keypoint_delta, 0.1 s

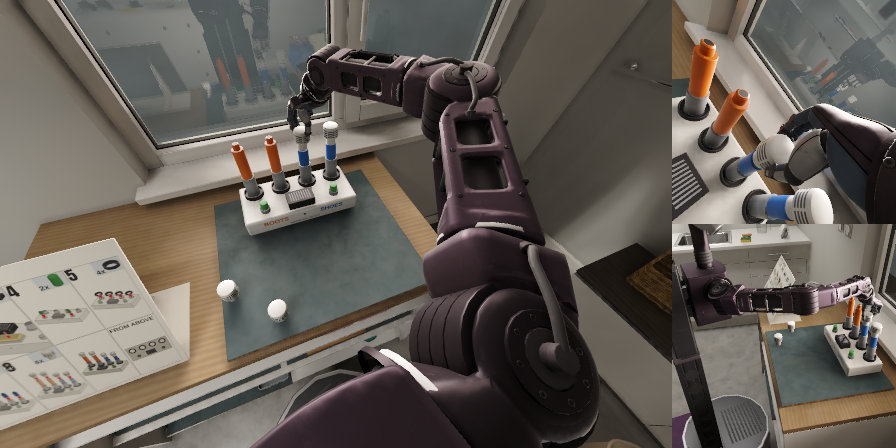R -92 353 586, -2 100 0, -66 -1 76, 32, tips 12 14 104, 21 59 105, 5 58 105, -8 36 47, -18 35 43. Base. Head -37 51. Camera 594, 0 79 61, 100 0 0

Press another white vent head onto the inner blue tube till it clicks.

R499515502494500509514502486t505539485i497481494m500481492r500500500l500500500 B500500500
